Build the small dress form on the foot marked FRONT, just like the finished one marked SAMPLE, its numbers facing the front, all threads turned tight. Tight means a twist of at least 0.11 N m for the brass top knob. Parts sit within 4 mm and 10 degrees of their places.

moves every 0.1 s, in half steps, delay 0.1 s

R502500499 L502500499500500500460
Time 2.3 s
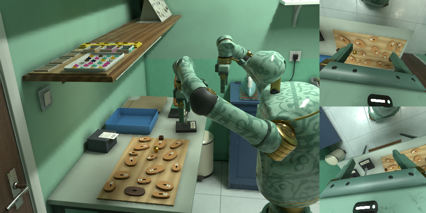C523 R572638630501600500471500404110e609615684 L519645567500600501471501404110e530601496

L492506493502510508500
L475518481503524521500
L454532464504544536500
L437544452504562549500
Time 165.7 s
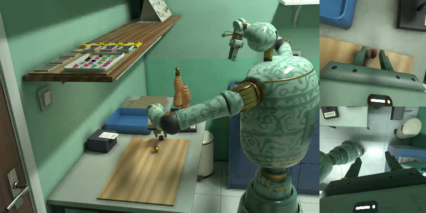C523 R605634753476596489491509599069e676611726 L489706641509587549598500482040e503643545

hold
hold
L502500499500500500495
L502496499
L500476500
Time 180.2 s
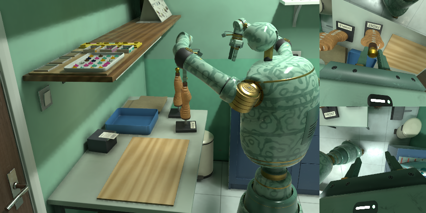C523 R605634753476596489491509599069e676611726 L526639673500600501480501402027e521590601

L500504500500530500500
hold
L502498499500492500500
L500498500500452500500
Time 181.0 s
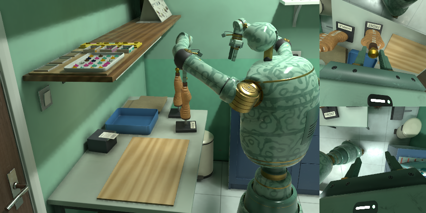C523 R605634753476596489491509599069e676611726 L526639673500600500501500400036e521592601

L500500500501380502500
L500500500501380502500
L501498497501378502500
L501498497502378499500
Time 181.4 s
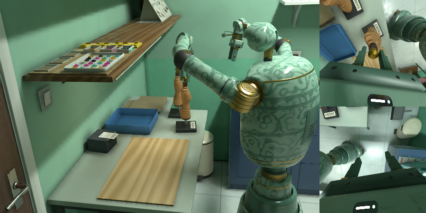C523 R605634753476596489491509599069e676611726 L526640673500600500577500436036e520593602

L502498499503378501500
L500500500500378500500
L500500500500378500500
L502500499500380500500
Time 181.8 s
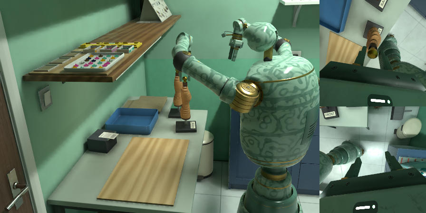C523 R605634753476596489491509599069e676611726 L526639673500600500598500519036e520594602

L502500499501380502500e494516501
Re499508503 L501500497501378502500
L499500498500378500500
L500500500500380500500
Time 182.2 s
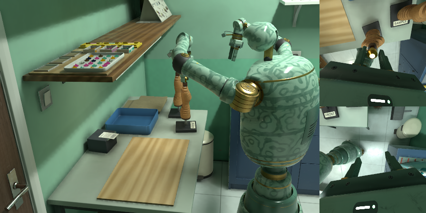C523 R605634753476596489491509599069e676611726 L526639673500600500548500588036e519597602

L502498499500380500500
L502498499501378502500
L502498499501378502500
L502500499500380500500
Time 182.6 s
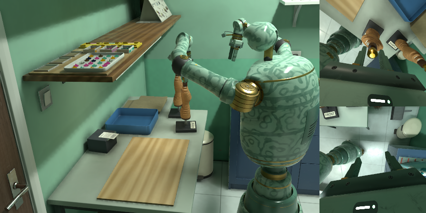C523 R605634753476596489491509599069e675612726 L526639673500600500464500593036e518599603

L502500499500380500500
L499500498500378500500e496526505
L499500498501378502500
L500500500501378502500
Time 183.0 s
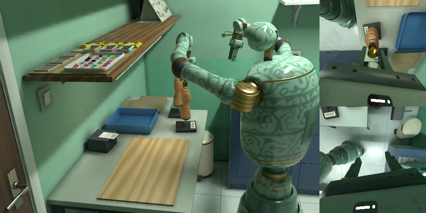C523 R605634753476596489491509599069e675612726 L526639673500600500405500532036e518603604

L503498501501386502500
L502498499502428499500
L501500497502472499500
hold
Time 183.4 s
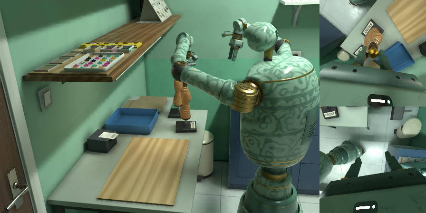C523 R605634753476596489491509599069e675612726 L526639673500600500409500459036e517607605

hold
L502496499
L501494497500500500486
L501494497
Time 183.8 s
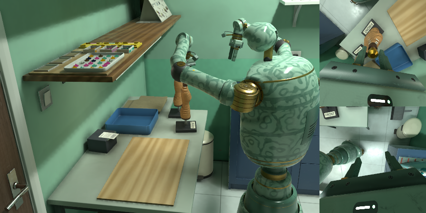C523 R605634753476596489491509599069e675612726 L526639673500600500410500457036e517607605

L501496497
hold
L501496497500510500492
L501496497500550500500
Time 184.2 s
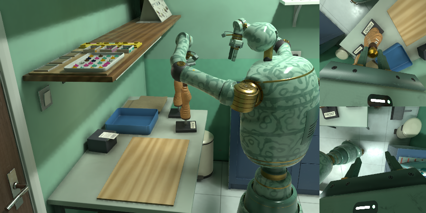C523 R605634753476596489491510599069e675612726 L526639673500600500409500458027e517607604

L501496497498594501500
L501496497498618501500
L501496497498624501500
L501496497498624501500
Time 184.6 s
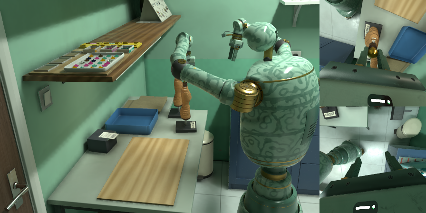C523 R605634753476596489491509599069e675612726 L526639673500600500403500523027e517604604

L501496497498618501500
L501496497500590500500
L501496497500560500500
L499496498500544500500
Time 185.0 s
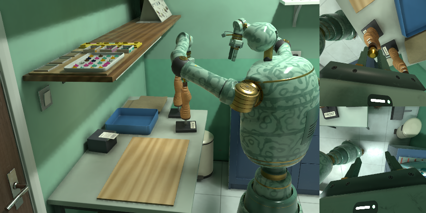C523 R605634753476596489491510599069e675612726 L526639673500600501443499582027e518600603

L499496498500540500500
L499496498498540501500
L499496498498546501500
L499496498500572500500
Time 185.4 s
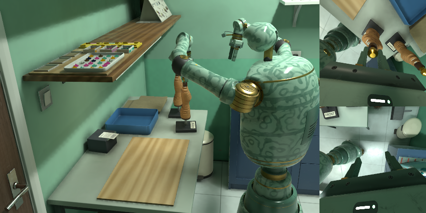C523 R605634753476596489491509599069e675612726 L526639673500600500471500596027e518599602

L499496498499602498500
L499496498498618501500e504490500
L499496498498622501500
L499496498500624500500
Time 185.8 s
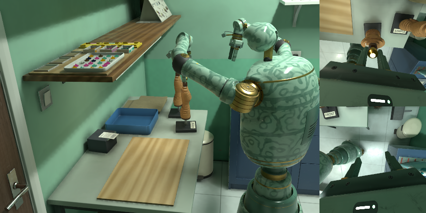C523 R605634753476596489491509599069e675612726 L526639673500600500542500591027e519597602

L499496498500622500500
L499496498498624501500
L499496498500622500500
L499496498500622500500
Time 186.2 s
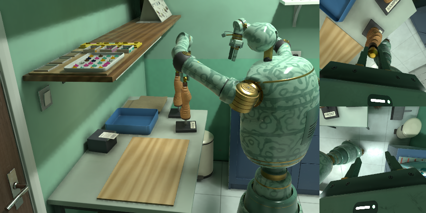C523 R605634753476596489491509599069e675613726 L526639673500600500597500525027e519595601

L499496498500618500500
L499496498500590500500
L499496498500560500500
L499496498498544501500
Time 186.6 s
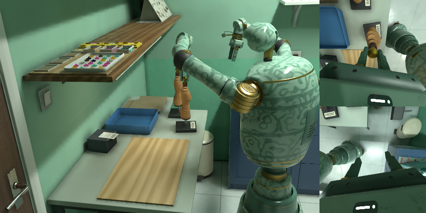C523 R605634753476596489491509599069e675613726 L526639673500600500589500454027e520593601

L499496498498542501500
L501496497500540500500
L501496497500546500500
L501496497500572500500
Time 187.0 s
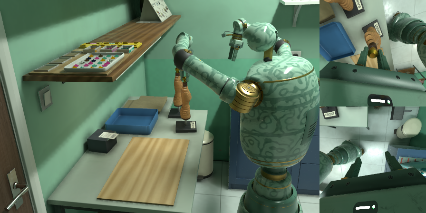C523 R605634753476596489491510599069e675613726 L526639673500600500571500429027e521592601

L501496497500602500500
L501496497498618501500
L501496497498618501500
L501496497499590498500
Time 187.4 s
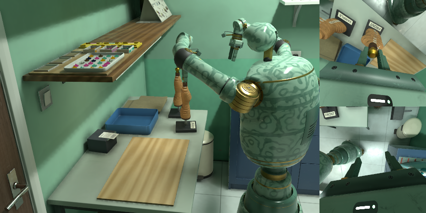C523 R605634753476596489491510599069e675613726 L526639673500600500506501400027e521591601

L501496497499560498500
L501496497498544501500
L501496497498540501500
L501496497498540501500
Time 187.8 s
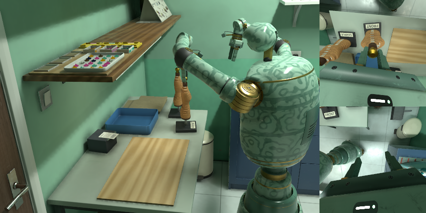C523 R605634753476596489491510599069e675613726 L526639673500600500462500408027e521590601

L501498497500538500510
L501498497500524500509
hold
hold
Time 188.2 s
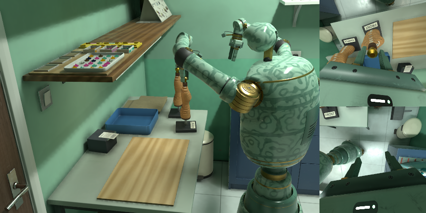C523 R605634753476596489491509599069e675613726 L526639673500600501443501418036e522590600

L500498500498492501500
L500498500500452500500e497508502
L501498497500408500500
L501500497500384500500
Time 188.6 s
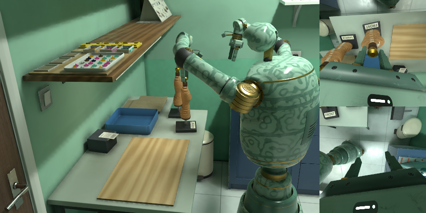C523 R605634753476596489491510599069e675613726 L526639673500600500463500407036e522590601

L502500499501380502500
L502500499501378502500
L502498499500378500500
L499498498502380499500
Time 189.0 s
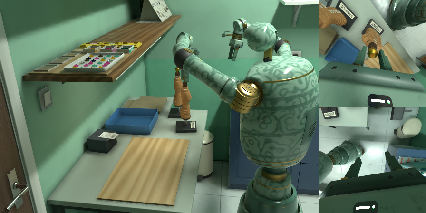C523 R605634753476596489491509599069e675613726 L526639673500600500547500412036e521591601

L500500500503380501500
L502500499501378502500
L502500499500378500500e496512505
L501500497500378500500
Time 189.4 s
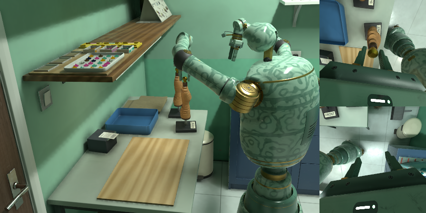C523 R605634753476596489491509599069e675613726 L526639673500600500598500479036e520593601

L499498498501378502500
L499498498501378502500
L502498499502380499500
L502500499500378500500
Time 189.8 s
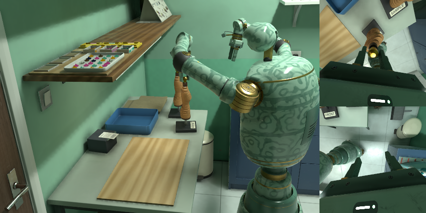C523 R605634753476596489491509599069e675612726 L526639673500600500579500562036e520595602

L502500499500378500500e496516505
L500500500501378502500
L499500498501378502500
L501498497500378500500
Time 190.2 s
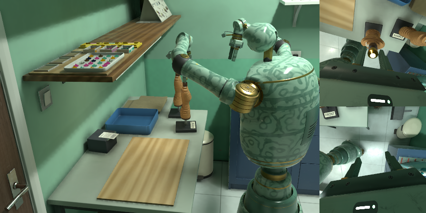C523 R605634753476596489491510599069e675613726 L526639673500600500502500600036e518598602

L502498499500380500500
L502500499500380500500
Re501500502 L500500500501380502500e496522505
L502500499501378502500
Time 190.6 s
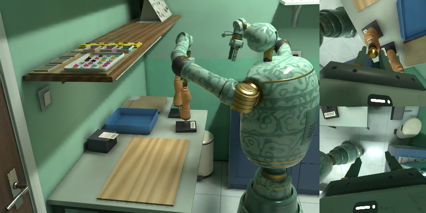C523 R605634753476596489491509599069e675613726 L526639673500600500425500566036e518600603

L502498499500378500500
L502500499502378499500
L500500500502386499500
L499500498500428500500
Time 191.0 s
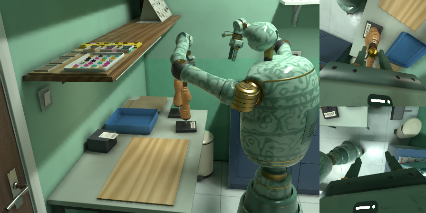C523 R605634753476596489491510599069e675613726 L526639673500600500401500485036e517604604

L501498497500472500500
hold
hold
L502500499
L503500501500502500486
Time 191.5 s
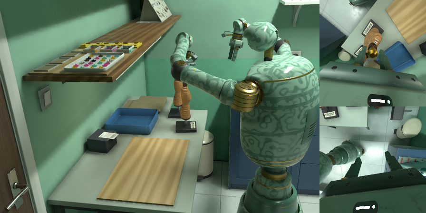C523 R605634753476596489491509599069e675613726 L526639673500600500407500464036e517606604

hold
hold
hold
L502498499500508500492
L502498499500548500500
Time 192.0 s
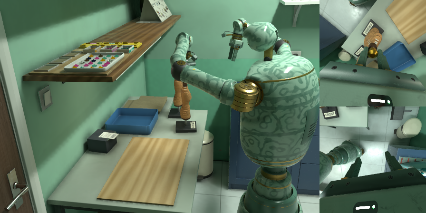C523 R605634753476596489491509599069e675613726 L526639673500600500407500464028e517606604

L502498499500592500500
L502498499500616500500
L502498499498622501500
L502498499498622501500
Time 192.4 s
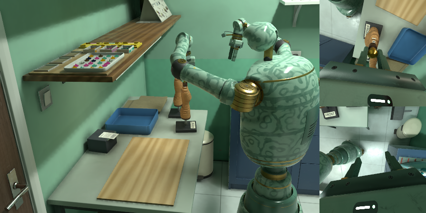C523 R605634753476596489491509599069e675613726 L526639673500600500402500518027e517603603

L502498499500622500500
L503498498500622500500
L503498498500622500500e502490499
Re501494497 L503498498498622501500
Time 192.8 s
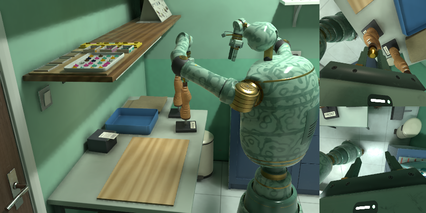C523 R605634753476596489491510599069e675613726 L526639673500600500452499588027e518599602

L503498498498622501500
L503498498497622499500
L503498498497622499500
L503498498499622498500
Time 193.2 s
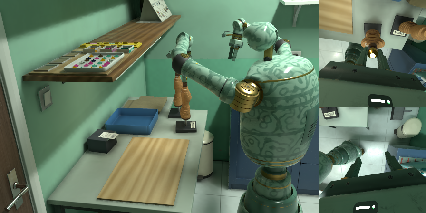C523 R605634753476596489491510599069e675612726 L526639673500600500537500593027e519597602

L503498498500620500500
L503498498498622501500
L502498496497622499500
L502498496497622499500e503498501
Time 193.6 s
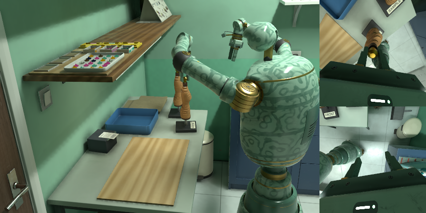C523 R605634753476596489491510599069e675612726 L526639673500600501595500531027e520594601

L502498496500622500500
L502498496500622500500
L502498496500622500500
L501498497500622500500
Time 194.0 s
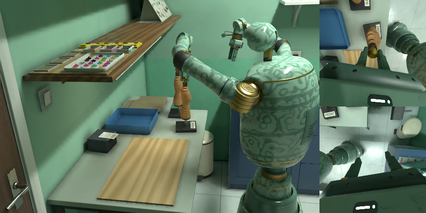C523 R605634753476596489491509599069e675612726 L526639673500600500585500447027e520593601

L501498497498622501500
L501498497498622501500
L501498497497616499500
L501498497497590499500
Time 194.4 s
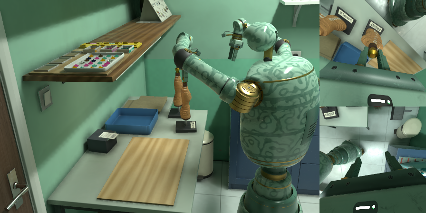C523 R605634753476596489491509599069e675612726 L526639673500600501512501401027e521591601

L501498497498560501500
L501498497500544500500
L502498499500540500500
L502498499498540501500
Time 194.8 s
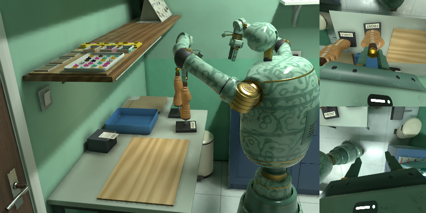C523 R605634753476596489491510599069e675612726 L526639673500600501462501408027e521590601

L502498499498538501510
L502498499500524500509
hold
hold
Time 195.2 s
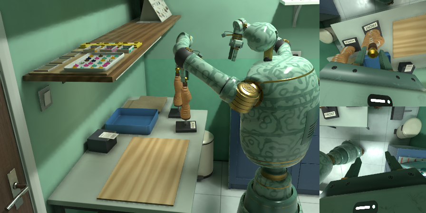C523 R605634753476596489491509599069e675612726 L526639673500600500440500420036e522590601

L499500498498492501500
L499500498500452500500
L502500499500406500500
L502500499500384500500
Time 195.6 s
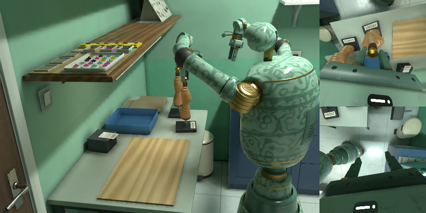C523 R605634753476596489491509599069e675612726 L526639673500600500451500413036e522590601

L502500499500378500500
L502498499501380502500e494512501
L499498498501380502500
L499498498502380499500
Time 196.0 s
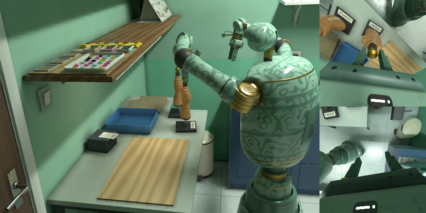C523 R605634753476596489491509599069e675612726 L527639673500600500534500406036e521591601

L500500500502378499500
L502500499501378502500
L502498499501378502500
L502498499500378500500
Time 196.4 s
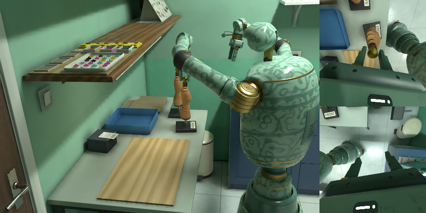C523 R605634753476596489491509599069e675612726 L526639673500600500594500466036e520593601

L501500497500378500500
L501500497500380500500
L500498500501378502500
L500498500501378502500
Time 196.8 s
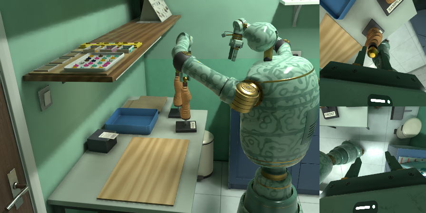C523 R605634753476596489491509599069e675612726 L526639673500600500587500550036e519595602

L502500499500380500500
L501500497500380500500e494518501
L499500498501378502500
L500500500501378502500
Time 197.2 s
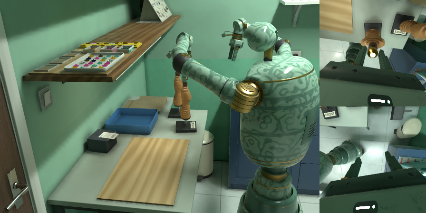C523 R605634753476596489491509599069e675612726 L526639673500600500517500599036e519597602

L502498499500378500500
L502498499500380500500
L502498499501380502500
L502500499501380502500
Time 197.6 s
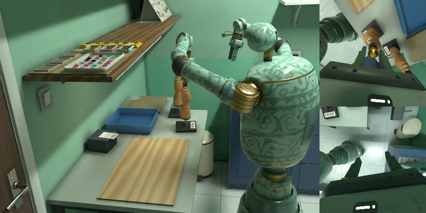C523 R605634753476596489491509599069e675612726 L526639673500600500435500576036e518600603

L502500499502378499500
L501500497502378499500e495522503
L499500498500386500500
L500498500500428500500
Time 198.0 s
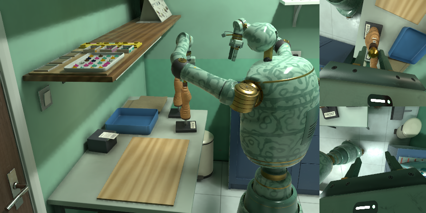C523 R605634753476596489491510599069e675612726 L526639673500600500400500499036e517603603

L502500499500472500500
hold
hold
L502498499500502500486
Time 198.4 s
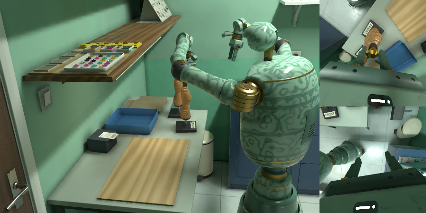C523 R605634753476596489491510599069e675612726 L526639673500600500406500467036e517605604

hold
hold
hold
L502498499500508500492
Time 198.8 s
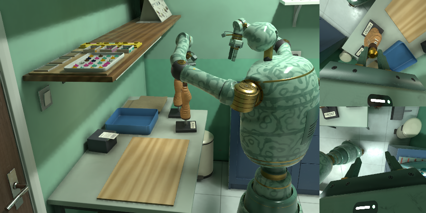C523 R605634753476596489491509599069e675612726 L526639673500600500406500467028e517605604

L502498499500548500500
L502498499500594500500
L503500501500618500500
L503500501500620500500
